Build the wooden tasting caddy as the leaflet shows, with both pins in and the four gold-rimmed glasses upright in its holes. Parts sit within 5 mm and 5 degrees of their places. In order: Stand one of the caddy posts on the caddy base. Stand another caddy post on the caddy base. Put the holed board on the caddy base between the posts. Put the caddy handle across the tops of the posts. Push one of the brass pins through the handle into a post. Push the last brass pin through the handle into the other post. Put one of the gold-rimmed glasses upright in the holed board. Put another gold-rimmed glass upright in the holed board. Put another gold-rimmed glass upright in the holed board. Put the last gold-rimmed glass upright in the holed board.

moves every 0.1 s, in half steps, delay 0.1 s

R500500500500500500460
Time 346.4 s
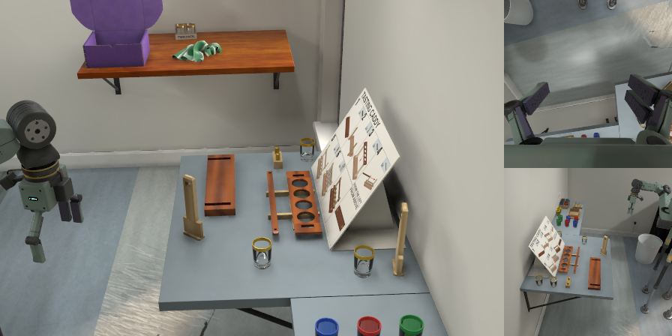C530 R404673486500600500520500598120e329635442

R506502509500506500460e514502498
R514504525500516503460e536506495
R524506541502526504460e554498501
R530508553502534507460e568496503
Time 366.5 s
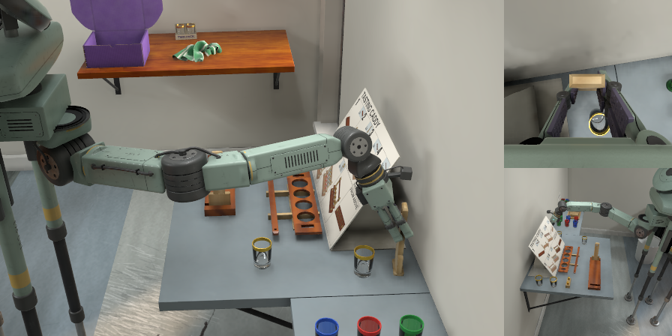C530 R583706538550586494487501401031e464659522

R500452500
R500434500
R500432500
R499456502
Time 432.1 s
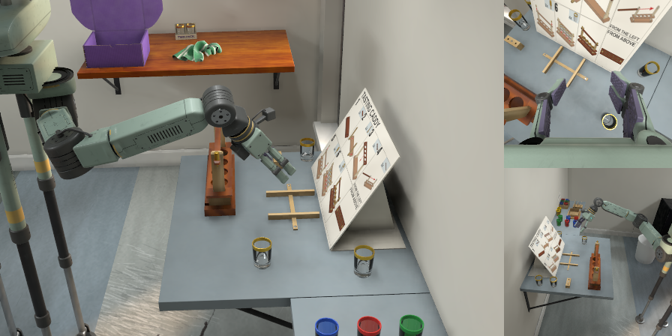C530 R514683569555578531548501412074e394664553

R537524468507532480500
R540526467507532480500
R543526462506534479500
R546528462506534479500
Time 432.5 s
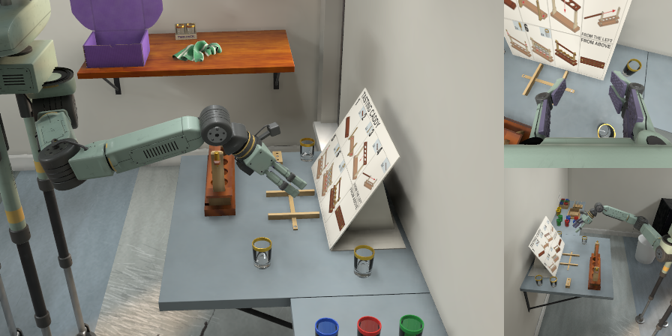C530 R522688562571568520526500404074e391669552

R551530458503532480500
R558534453503532480500
R566540445501534478500
R572542441501534478500
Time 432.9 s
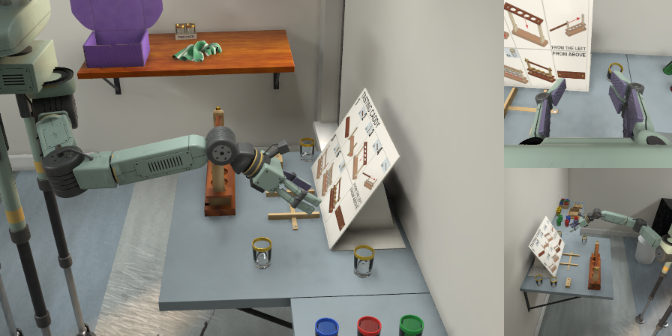C530 R533695552583556504504501400074e393674553

R577544438498534479500
R576540439497532480500
R562534451496526485500
R543526462497520488500
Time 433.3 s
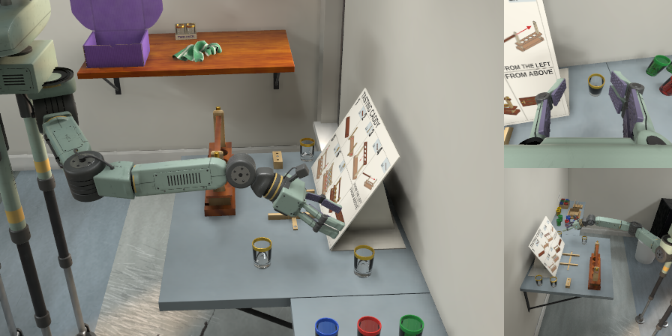C530 R548703540588545485483501401074e404680558

R524512478498512493500
R511506488
R504500498498504499500
hold
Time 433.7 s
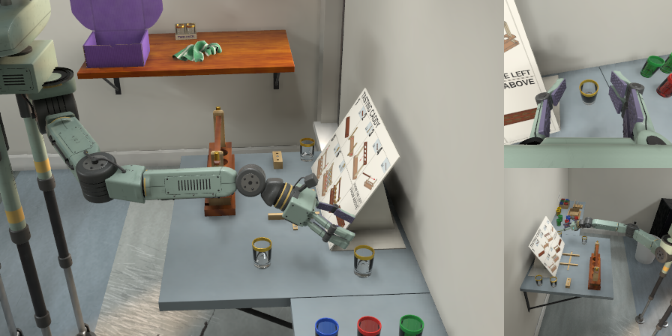C530 R551705538589542480478501403074e407682560

R501500498
hold
hold
hold
R512522497500500500492
